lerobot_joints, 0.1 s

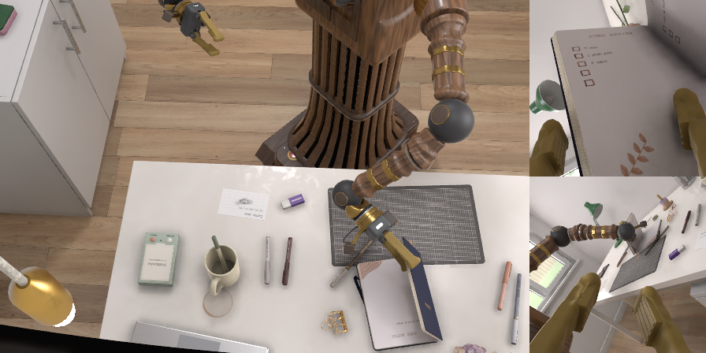R joints 117 24 1 104 -109 82 -101, 427 -138 221, 7 100 -2, 40 -4 -91, 32. L joints 86 51 50 82 33 103 38, 461 597 125, 1 98 -19, -20 -19 -96, 93. Torso joints 379. Camera 983 791 1484, -28 -38 -88, -75 65 -5
{"right_j1.pos": 116.7, "right_j2.pos": 23.6, "right_j3.pos": 0.7, "right_j4.pos": 103.9, "right_j5.pos": -109.4, "right_j6.pos": 82.0, "right_j7.pos": -101.0, "right_grip.pos": 32, "left_j1.pos": 86.1, "left_j2.pos": 51.2, "left_j3.pos": 50.1, "left_j4.pos": 81.8, "left_j5.pos": 32.8, "left_j6.pos": 102.9, "left_j7.pos": 38.3, "left_grip.pos": 93, "t1.pos": 379.4}

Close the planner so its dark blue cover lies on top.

{"right_j1.pos": 116.5, "right_j2.pos": 23.5, "right_j3.pos": 0.7, "right_j4.pos": 103.8, "right_j5.pos": -109.3, "right_j6.pos": 81.9, "right_j7.pos": -101.1, "right_grip.pos": 32, "left_j1.pos": 88.7, "left_j2.pos": 56.8, "left_j3.pos": 51.9, "left_j4.pos": 91.5, "left_j5.pos": 27.8, "left_j6.pos": 96.9, "left_j7.pos": 39.3, "left_grip.pos": 82, "t1.pos": 380.3}
